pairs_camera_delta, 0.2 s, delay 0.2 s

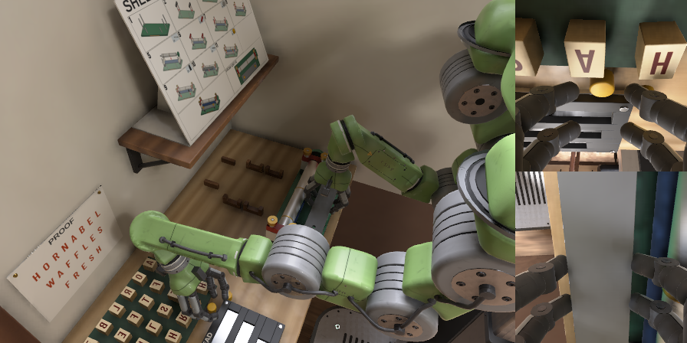R 189 86 1023, -9 68 72, -91 -34 22, 45, tips 19 -31 146, 18 30 146, -18 30 146, -18 -31 146. L -105 312 845, 44 76 48, 40 -64 66, 35, tips 18 26 147, 18 -25 147, -18 -25 147, -18 25 146. Base. Camera 1678, 2 -71 -71

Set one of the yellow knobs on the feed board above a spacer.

R: position x=+0 y=+4 z=+5 rotation rx=-0.1 ry=+0.0 rz=+0.0 grip=-15 thumb thumb_x=+0 thumb_y=+14 thumb_z=-4 index index_x=+0 index_y=-20 index_z=-5 middle middle_x=+0 middle_y=-19 middle_z=-5 ring ring_x=+0 ring_y=+20 ring_z=-6 | L: position x=+7 y=+11 z=+7 grip=-21 thumb thumb_x=+0 thumb_y=-12 thumb_z=+0 index index_x=+0 index_y=+12 index_z=+0 middle middle_x=+0 middle_y=+12 middle_z=+0 ring ring_x=+0 ring_y=-12 ring_z=+0 | base forward=+0 left=+0 turn_left=+0.0
